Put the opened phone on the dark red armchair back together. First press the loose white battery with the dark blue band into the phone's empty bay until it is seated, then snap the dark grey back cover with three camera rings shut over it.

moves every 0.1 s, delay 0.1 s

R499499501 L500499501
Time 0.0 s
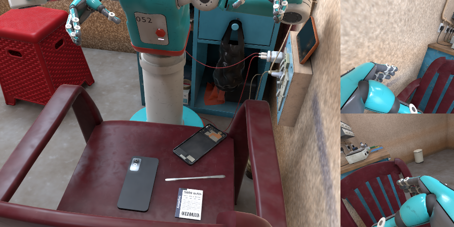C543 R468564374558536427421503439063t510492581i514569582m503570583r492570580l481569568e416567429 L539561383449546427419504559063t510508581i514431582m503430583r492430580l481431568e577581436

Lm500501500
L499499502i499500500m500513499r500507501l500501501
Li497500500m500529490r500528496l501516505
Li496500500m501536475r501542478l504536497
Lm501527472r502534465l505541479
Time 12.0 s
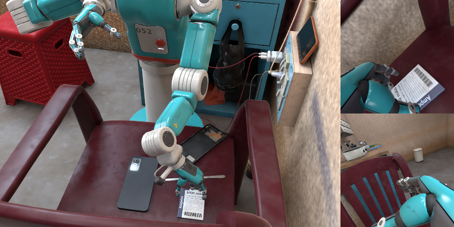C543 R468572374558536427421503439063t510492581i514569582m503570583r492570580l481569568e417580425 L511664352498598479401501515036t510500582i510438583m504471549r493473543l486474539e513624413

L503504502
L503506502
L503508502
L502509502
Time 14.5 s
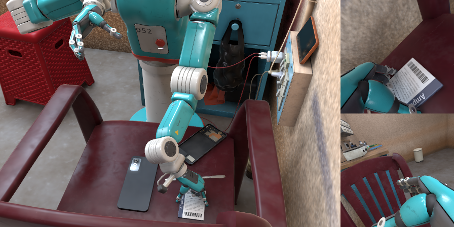C543 R468572374558536427421503439063t510492581i514569582m503570583r492570580l481569568e417580425 L512671352497598479401500515042t510505582i510434583m504471546r493473541l486474537e512623411

L501488502
L501485503t500496501i499504501r500500499
L501484502
L501487502
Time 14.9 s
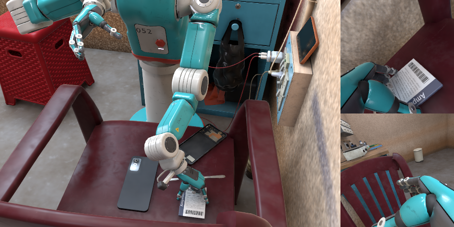C543 R468572374558536427421503439063t510492581i514569582m503570583r492570580l481569568e417580425 L512667352498598479401501515041t510503582i510434583m504471546r493473541l486474537e513625413

L501491502
hold
hold
L500498502
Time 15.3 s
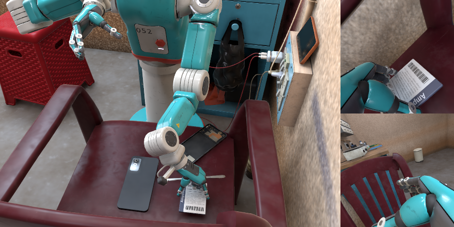C543 R468572374558536427421503439063t510492581i514569582m503570583r492570580l481569568e417580425 L512664353498598479401501515041t510504582i509435583m504471546r493473540l486474537e513625413

hold
hold
L502496510500504500500
L503493520500508500500
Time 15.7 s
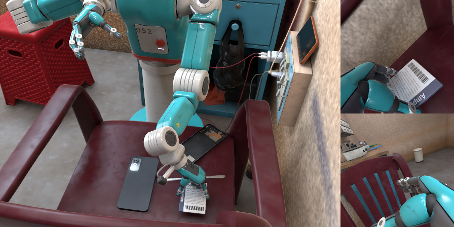C543 R468572374558536427421503439063t510492581i514569582m503570583r492570580l481569568e417580425 L512664353498598479401501515041t510504582i509435583m504471546r493473540l486474537e513625413

L505493531500512500500
L505494538500515500500t499496500i501504501m500500499
L505495541500516500500
L505496541500516500500
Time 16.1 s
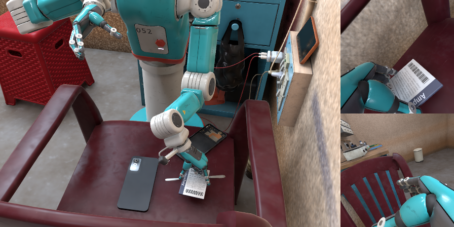C543 R468572374558536427421503439063t510492581i514569582m503570583r492570580l481569568e417580425 L514661364494598480405501531041t510504582i509435583m504471546r493473540l486474537e521635425

L506498541500516500500e527510536
L505500541500516500500e528505535
L505502541500516500500e528501536
L505504540500516500500t501496501
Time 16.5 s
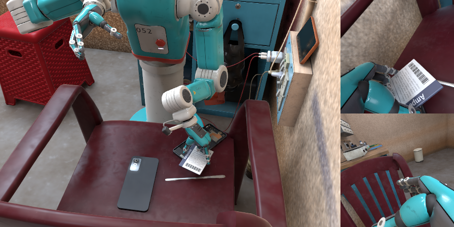C543 R468572374558536427421503439063t510492581i514569582m503570583r492570580l481569568e417580425 L516661381490598482415501553041t509504582i510435583m504471545r493473540l486474537e532640442

L504506536501514500500
L504508530501512500500
L503509522500510500500
L502509514500507500500
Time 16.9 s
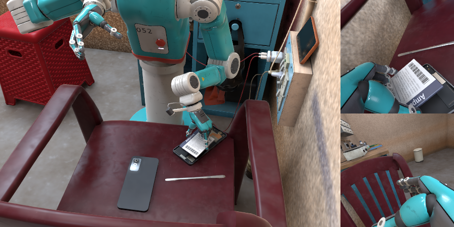C543 R468572374558536427421503439063t510492581i514569582m503570583r492570580l481569568e417580425 L518663397486598485428501569041t509504582i510435583m504471545r493473540l486474537e543638456

L501505507
hold
hold
hold
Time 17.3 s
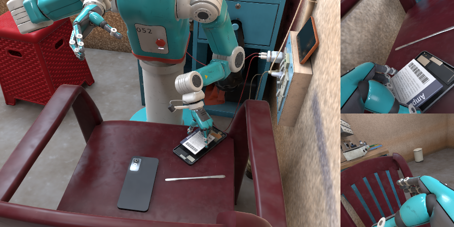C543 R468572374558536427421503439063t510492581i514569582m503570583r492570580l481569568e417580425 L519666400485598486432500574041t509504582i510435583m504471545r493473540l486474537e546636460

hold
hold
L499500500t502496501
hold
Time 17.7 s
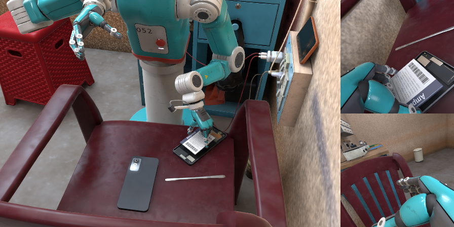C543 R468572374558536427421503439063t510492581i514569582m503570583r492570580l481569568e417580425 L519666400486598486432500574041t509504582i510435583m504471545r493473540l486474537e546636460

hold
hold
L501503499t499496501
L502505499
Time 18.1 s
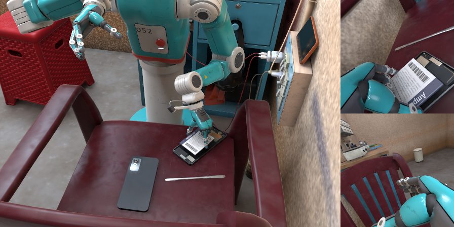C543 R468572374558536427421503439063t510492581i514569582m503570583r492570580l481569568e417580425 L518666400486598486432500574041t511504582i510435583m504471545r493473540l486474537e546636460

L501506500
L500505500
L500503500
L500501500t500497501i500503501
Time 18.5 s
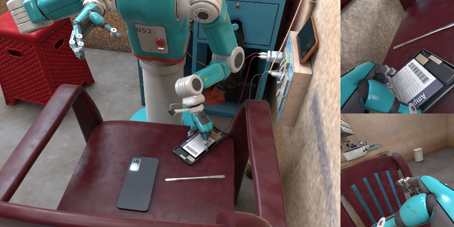C543 R468572374558536427421503439063t510492581i514569582m503570583r492570580l481569568e417580425 L519669400486598486432500574041t510504582i510435583m504471545r493473540l486474537e545636460

L500501501t500499500i500501500
Lt500501500i500499500
Lt500502499i500498499
hold
